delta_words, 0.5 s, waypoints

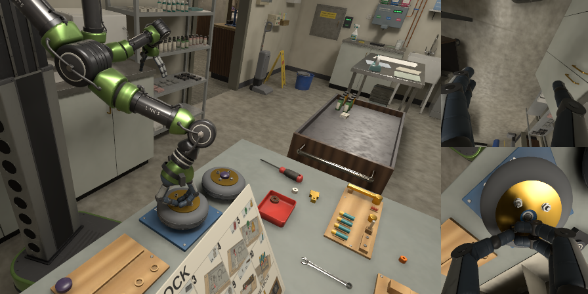R -55 572 623, 6 100 -1, 90 -5 44, 0, tips 0 -8 128, 12 9 131, -12 5 129. L -309 454 1500, 7 99 12, -92 1 40, 126, tips 0 75 145, 12 -74 147, -12 -74 147. Base. Camera 648, 6 50 86, 99 -12 0

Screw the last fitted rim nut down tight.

R left 8 down 1 near 1 tipaway 4 cw 75 tipright 1t500501499i500496497m500501500 L right 0 B500500500
